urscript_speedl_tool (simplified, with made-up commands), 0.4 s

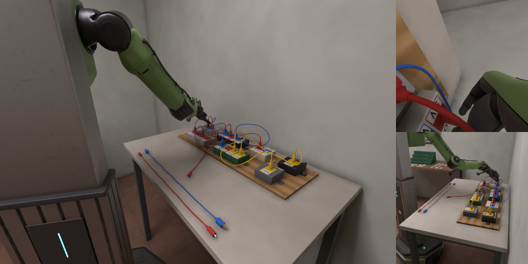R 54 373 1166, 71 67 23, -34 4 94, 11, tips 14 29 124, 15 66 125, 7 44 66, -10 38 60. Base. Camera 1258, -1 36 93, 100 2 0

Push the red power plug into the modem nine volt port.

speedl(in_tool([-0.009, 0.000, -0.008, -0.05, 0.02, 0.07]), a=5)
rq_move(224)
set_thumb([0.000, 0.000, 0.000])
set_index([0.002, -0.004, 0.001])
set_middle([0.000, -0.002, 0.007])
set_ring([0.000, 0.004, 0.008])
set_base([0.000, 0.000, 0.000])
